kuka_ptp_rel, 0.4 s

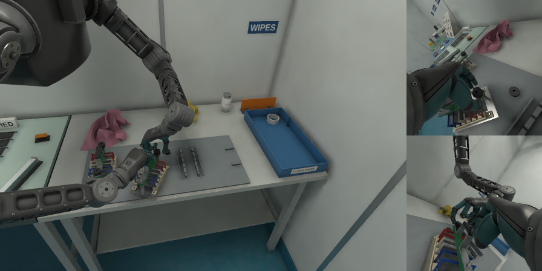R joints -26 49 -30 112 149 -29 -132, 281 -95 933, 30 64 -71, 30 64 71, 0, tips 21 44 81, 17 46 124, 6 44 74, -10 40 66. L joints 42 13 -79 85 77 -100 -113, 299 -4 904, 1 1 -100, 100 -9 1, 40, tips 15 -19 124, 23 -74 125, 6 -74 125, -10 -40 65. Torso joints 519. Base. Camera 484 -707 1568, 0 78 -63, 100 5 5

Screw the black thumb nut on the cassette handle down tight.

R: PTP_REL {A1 -2.49, A2 0.12, A3 3.33, A4 3.44, A5 -4.45, A6 0.70, A7 5.03}
R: SET_index({index_x -1.7, index_y 8.4, index_z 3.8})
L: PTP_REL {A1 0.50, A2 0.47, A3 0.63, A4 1.96, A5 0.77, A6 -1.11, A7 1.42}
L: GRIP(40.0)
L: SET_ring({ring_x 0.0, ring_y 0.3, ring_z 1.4})
SET_torso({t1 1.4})
